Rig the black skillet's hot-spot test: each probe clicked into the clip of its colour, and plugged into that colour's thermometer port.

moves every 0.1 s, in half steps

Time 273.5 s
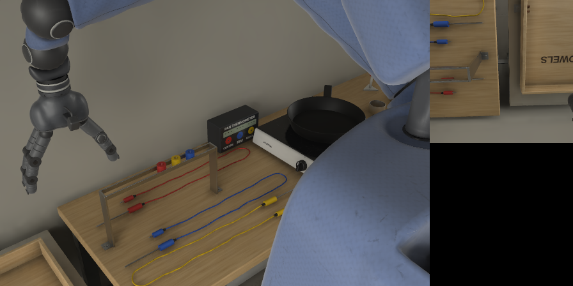C533 R425644453500600500417500445153t500408677i515590678m485590678e526533490

R501498498
R507500505500498500500
R519504516500494500500
R532508528498488499500
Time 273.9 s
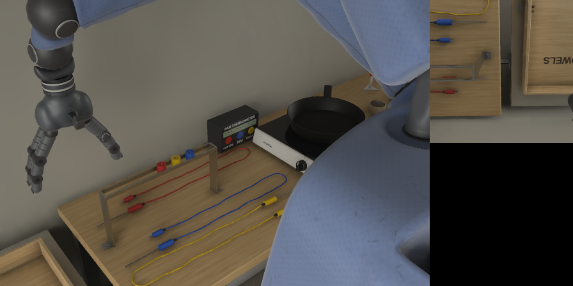C533 R427645455500600500418500442153t500408677i515590678m485590678e528533492

R542510539496484500500
R551514549496482500500
R560516555496482498500e555502546
R565518559496480498500e559502546
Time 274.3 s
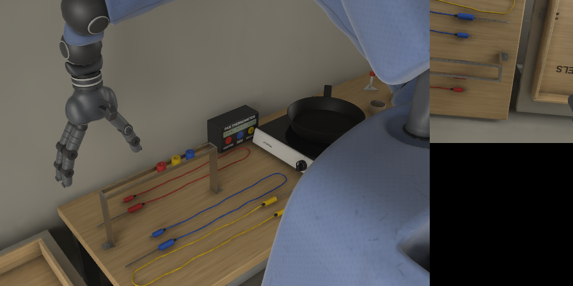C533 R439648467501600497427498432153t500408677i515590678m485590678e538534502

R568518562496480498500e567504549
R572520568496482498500e570508550
R573522571496482500500e571510548
R573522571496482500500
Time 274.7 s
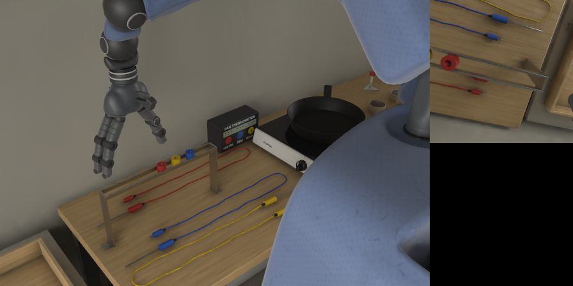C533 R454653482501600493438496422153t500408677i515590678m485590678e554535513

R575522571498482499500
R575520569498482499500e572510536
R574520569498480499500e572508531
R573520571496480500500e572510529
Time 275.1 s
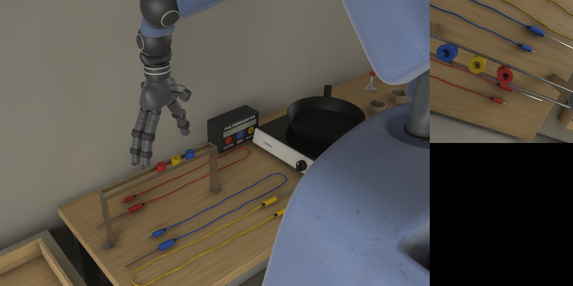C533 R468658496502600492448494415153t500408677i515590678m485590678e571537521

R575520571496482500500e570510529
R576520572498482499500e569512526
R575520571498482499500e567510521
R575518571497482501500e566512518
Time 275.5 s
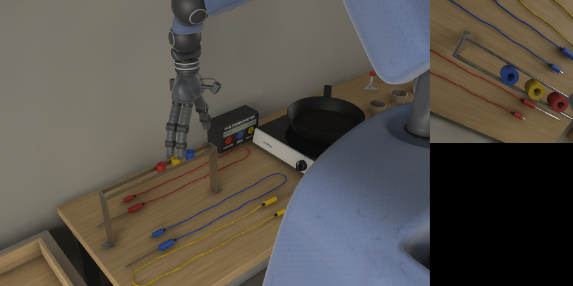C533 R487663514503599488462490408153t500408677i515590678m485590678e587539527

R575516571497482501500e567512516
R577518570497482501500e563512515
R577518570496482500500e557512513
R575514571496480500500e563530521
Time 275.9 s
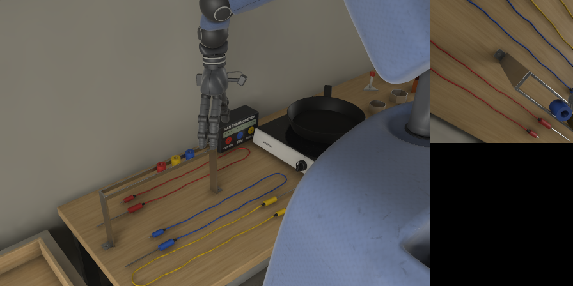C533 R503667531503599485476486404153t500408677i515590678m485590678e602540530

R577514570497480501500e564544524
R579516571497482501500e560532516
R579512571497482501500e550514505
R575508569497482501500e542508502
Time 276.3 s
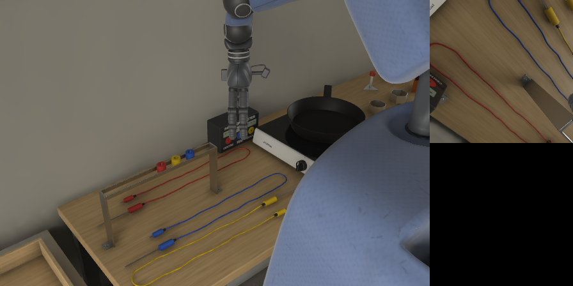C533 R520671547503598482490483402153t500408677i515590678m485590678e616546533

R575508569497482501500e538510502
R574512569497482501500e541530510
R572514568497482501500e537540515
R566516566497482501500
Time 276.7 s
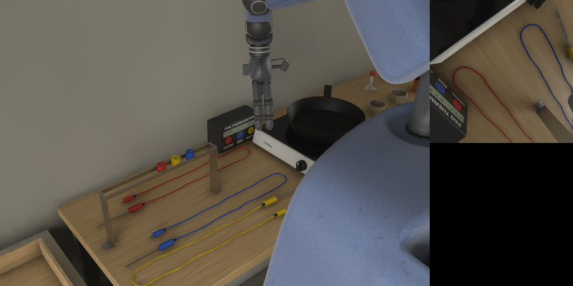C533 R536674563504598479504479402153t500408677i515590678m485590678e626551535

R557516562497482501500
R545520553497482501500
R536524545497482503500
R524530536497484501500
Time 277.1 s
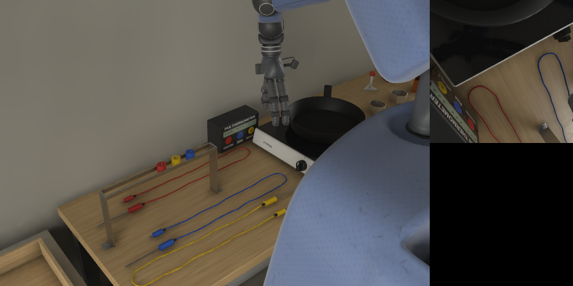C533 R546679574505597476518476405153t500408677i515590678m485590678e628554536

R512532529499488502500
R502540516500492500500
R502552505e496554520
R501554498
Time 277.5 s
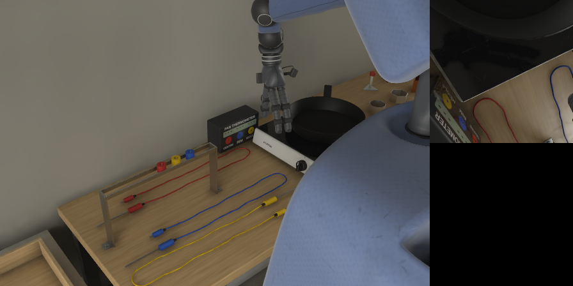C533 R547690578506597476522475406153t500408677i515590678m485590678e625561539

R502550496
R500532496502500501500
hold
hold
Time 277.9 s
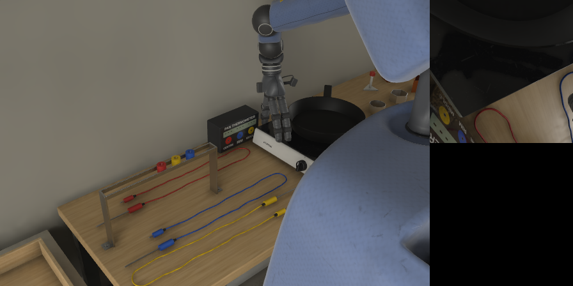C533 R547696578506597476523476406153t500408677i515590678m485590678e626566540

hold
R499498497
hold
hold
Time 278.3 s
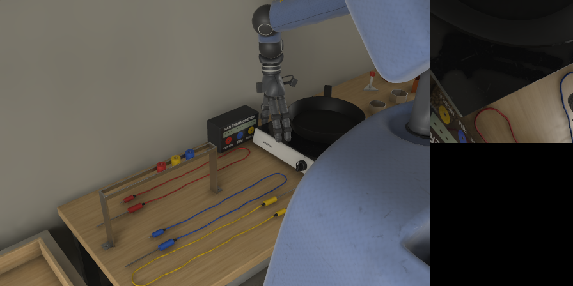C533 R547696578506597477523476406153t500408677i515590678m485590678e626566540

R498494495
hold
hold
hold
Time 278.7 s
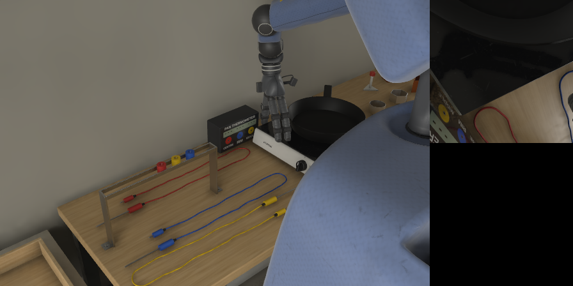C533 R546696578506597477523476406153t500408677i515590678m485590678e626566540

R509498484
R518496473
R523496470
R523496470
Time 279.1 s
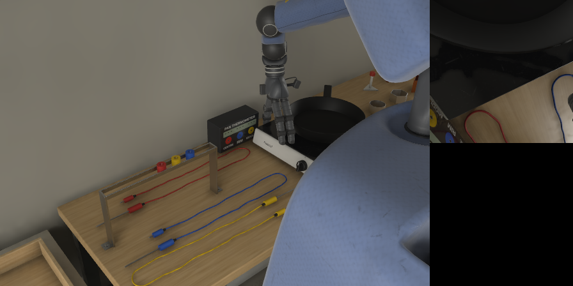C533 R549696574505597477524476406153t500399672i515590678m485590678e630566540

R524496469t500509504
R526496467t500514507
R527494470t500520510
R527494470t500524512
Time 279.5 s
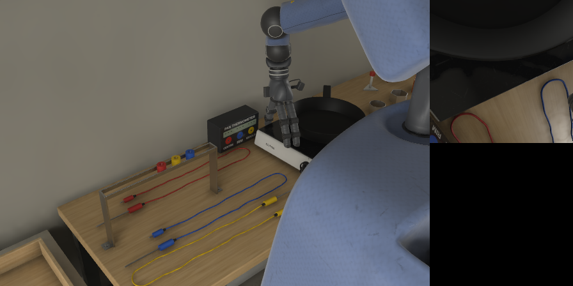C533 R552696569505597477527476407153t500391668i515590678m485590678e635566539

R529496471t500529514e521504496
R528498473t500533515e519504497
R527498476t500536515
R524500479t500538514
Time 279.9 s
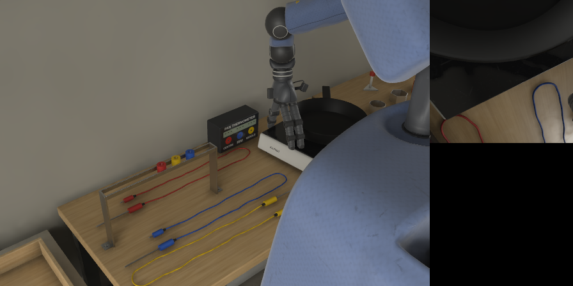C533 R554695566505597477529477407153t500397671i515590678m485590678e639565538

R521500485t500538513
Rt500539513
Rt500536511
Rt500534510
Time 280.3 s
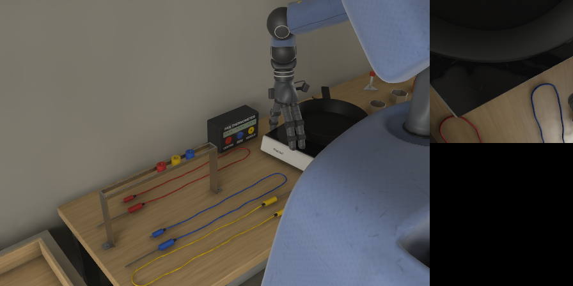C533 R554695566505597478529477407153t500408676i515590678m485590678e640565537

hold
R518500488
R519502486
R519502484t500526507
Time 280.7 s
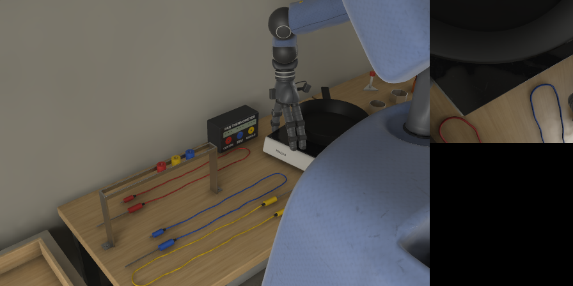C533 R555695565505597478528478407153t500412678i515590678m485590678e641565537

Rt500524507
Rt500523506
Rt500521506
Rt500519505
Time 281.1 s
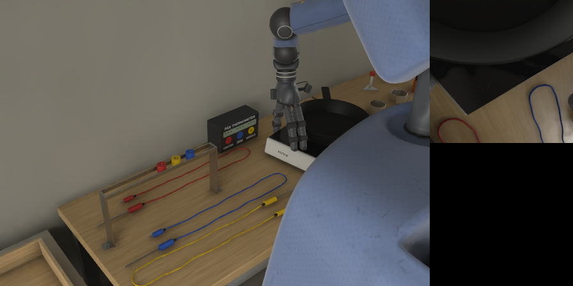C533 R556695565505598478527478406153t500415679i515590678m485590678e642565537

Rt500517505
R512502492t500515504
R509500495t500514504
R503498503t500512504
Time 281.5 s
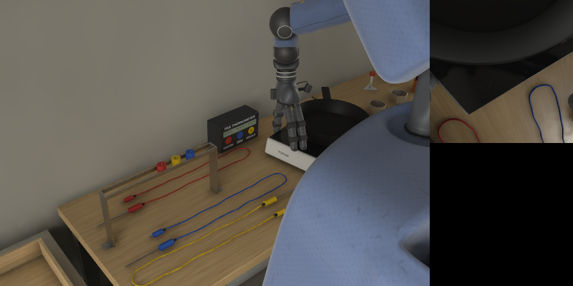C533 R556695565505597478526478406152t500416680i515590678m485590678e642565537

R498488510t500511503
R496464509t500507502
R496438505t500496498i500494500m500494500
R496418498t500490496i500488500m500488500e495462487
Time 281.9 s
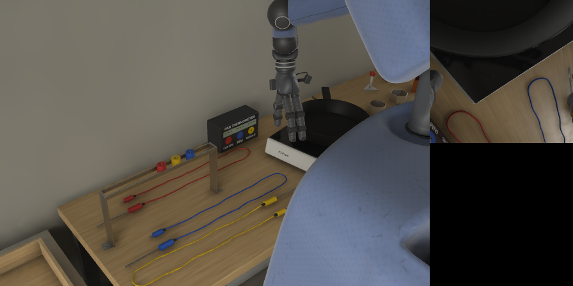C533 R555688567505597477524476406145t500421681i515589678m485589678e641563537

R496412498t500488496i500489500m500489500e495458485
R498410499t500492497i500490499m500490499e495460485
R498412499i500490499m500490499e495462485
R499412497i500489500m500489500e495462485
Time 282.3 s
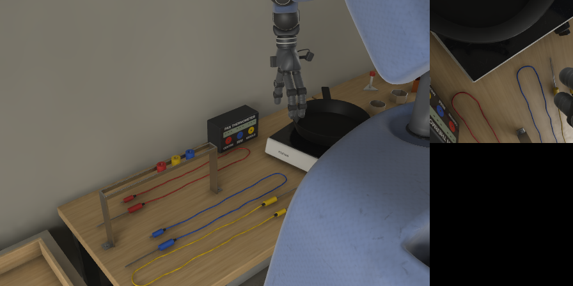C533 R555668567505597477523476406140t500409677i515571678m485571678e641553532

R500414496i500488500m500488500e493462484
R499418497i500488500m500488500e487452479
R499432497i500488500m500488500e479444476
R497460497i500488500m500488500e483462484
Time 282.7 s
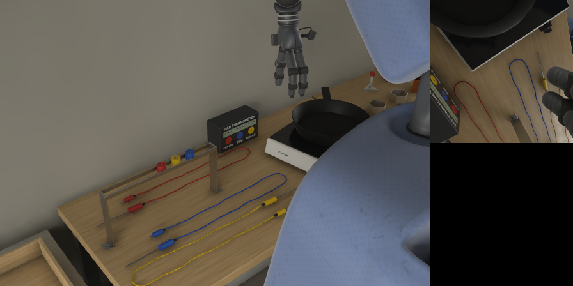C533 R555653567505597477522476406128t500409677i515559678m485559678e640542527

Ri500488500m500488500
R501500498i500488500m500488500
Ri500488500m500488500
Ri500488500m500488500
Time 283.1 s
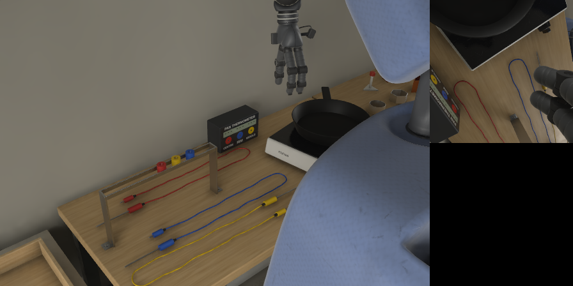C533 R555652567506597476522476406112t500409677i515543678m485543678e639540527

Ri500488500m500488500
Ri500488500m500488500
Ri500488500m500488500
Ri500488500m500488500
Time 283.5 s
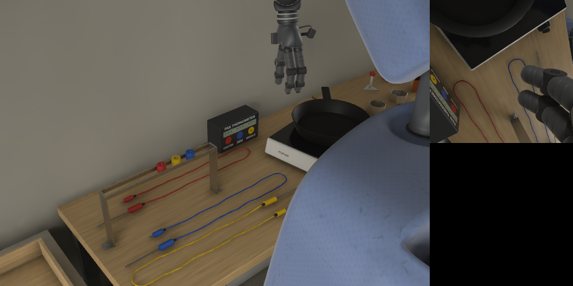C533 R555652567506597477523476406098t500408677i515529678m485529678e639540527

Rt500509503i500497499m500497499
Rt500525506i500489496m500489496
Rt500506499i500497500m500497500
Rt500507497
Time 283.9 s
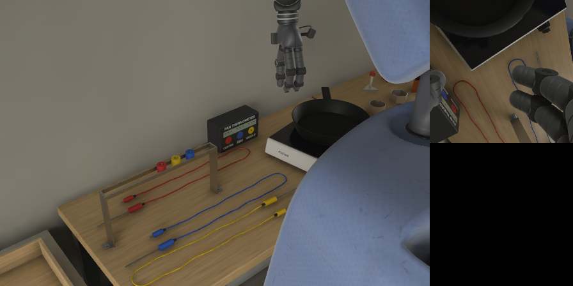C533 R555652567506597477523476406076t500423679i515521677m485521677e639540527

Rt500508496
Rt500520499
Rt500521499
Rt500517499
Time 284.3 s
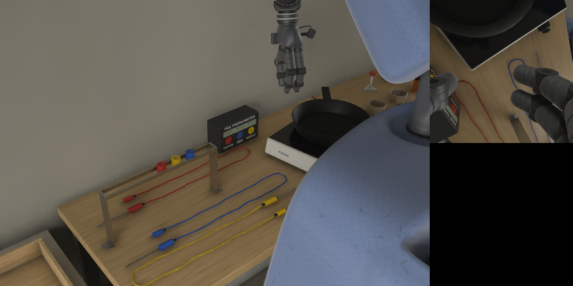C533 R555652567506597477523476406060t500440677i515522678m485522678e639540527

Rt500513499
Rt500512500
Rt500512500
Rt500512500
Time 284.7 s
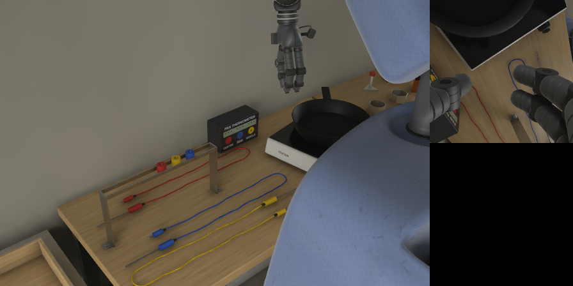C533 R555652567506597477523476406042t500458676i515522678m485522678e639540527

Rt500512500
Rt500512500
Rt500512500
Rt500506498i500495498m500495498
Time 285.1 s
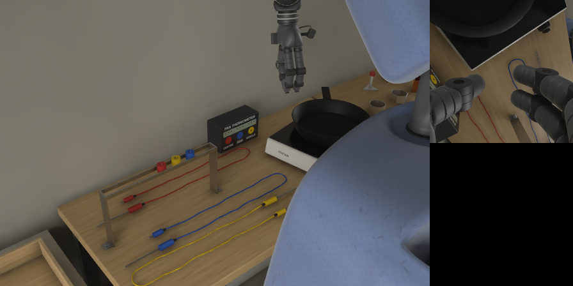C533 R555652567506597477523476406027t500472676i515522678m485522678e639540527

Rt500519493i500484494m500484494
Rt500502500i500499500m500499500
Rt500512497i500494498m500494498 B499497502
Rt500494504i500509504m500510504 B497491507
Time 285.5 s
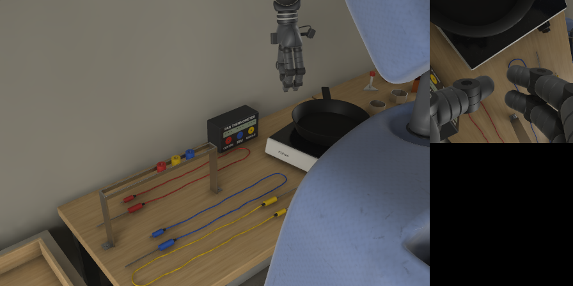C533 R555652567506597477523476406012t500481674i515515676m485515676e639540527

Ri500507502m500507502 B496484512
B494478516
B493472520
B491467524
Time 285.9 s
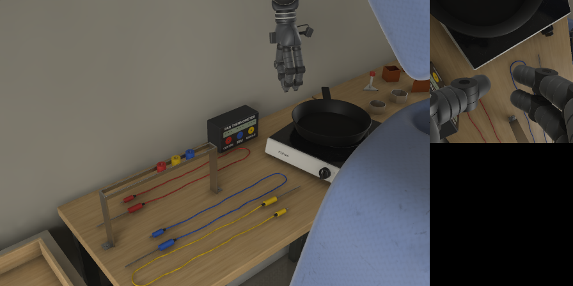C533 R554652570507597477528476407023t500476677i515522678m485522678e641540533

B490462528
B489458531
B489455533
B489453535
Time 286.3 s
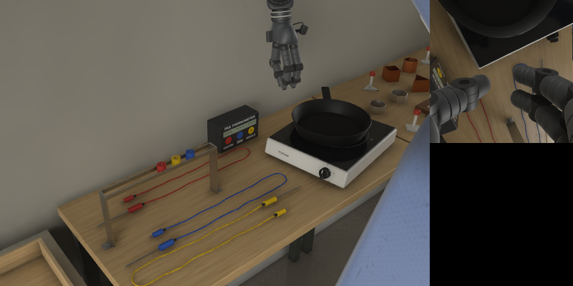C533 R552652573509597478537476410023t500476677i515522678m485522678e642540544

B488451536
B487450536
B488451536
B489453534
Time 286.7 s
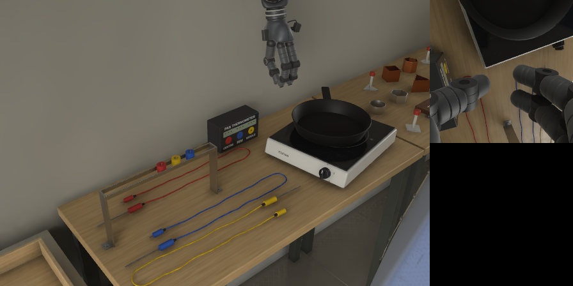C533 R550652578512597479546476415023t500476677i515522678m485522678e641540559

B489455533
B489458531
B490462528
B491466525
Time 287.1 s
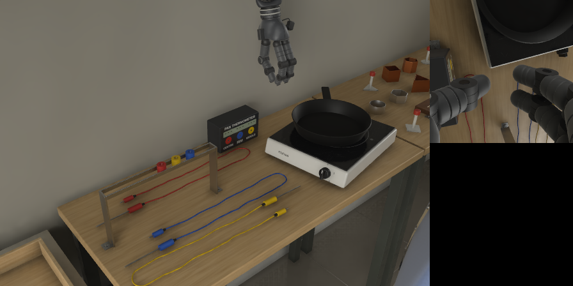C533 R547652581514597480554476419023t500476677i515522678m485522678e640540571

B492472521
B494478516
B496484511
B498490507
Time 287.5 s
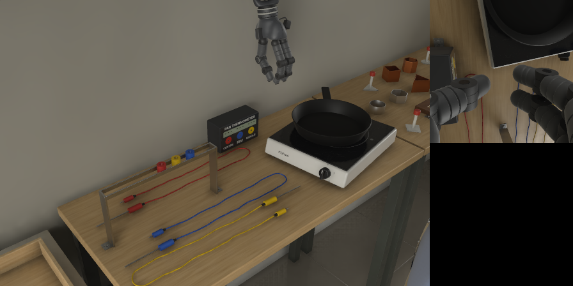C533 R546652582514597481557476422023t500476677i515522678m485522678e639540577

hold
hold
hold
hold
